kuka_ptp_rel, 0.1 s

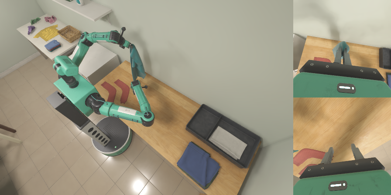R joints 79 67 -88 129 -98 87 -89, 438 -297 211, 0 -1 -100, -50 -87 1, 60. L joints 121 0 -79 75 81 -98 73, 611 -114 638, 61 -1 -79, -1 -100 0, 6. Torso joints 716. Base. Camera -25 -943 1415, 35 40 -84, 66 -75 -8

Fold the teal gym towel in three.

R: PTP_REL {A1 0.01, A2 -0.07, A3 0.00, A4 -0.01, A5 0.00, A6 0.04, A7 0.05}
L: PTP_REL {A1 -0.02, A2 0.07, A3 0.01, A4 0.05, A5 0.00, A6 0.01, A7 -0.01}
L: GRIP(7.4)
SET_base({forward -4.2, left -16.9, turn_left -0.01})
